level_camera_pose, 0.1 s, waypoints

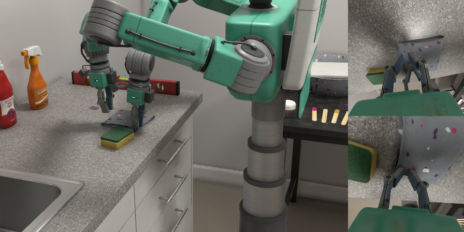R -130 699 1609, -9 99 8, 39 -4 92, 13. L -229 658 1644, 10 99 0, 38 -4 92, 13. Base. Camera 1628, -1 39 92, 100 2 0
R468675652491599508539496592013 L443665661510599500538496592013 B500500500

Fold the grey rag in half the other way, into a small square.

R467675651490599507539497592013 L443664661510600498538498592012 B501499500
